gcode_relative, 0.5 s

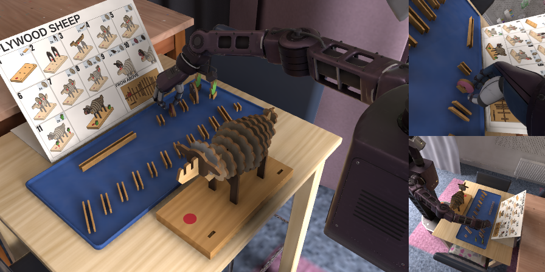R 682 -149 33, 16 -8 -98, 46 89 0, 17, tips 13 24 104, 20 54 105, 5 54 105, -8 34 55, -18 33 50. Base. Camera -8 492 712, 50 -57 -65, -75 -66 0

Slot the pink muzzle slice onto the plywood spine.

G91 G1 X0.0 Y0.0 Z0.0 A0.0 B0.0 C0.0 S6.2
M100 (thumb) 5.6 9.2 -1.0
M100 (index) -1.9 -8.5 -2.5
M100 (middle) -1.0 2.9 0.0
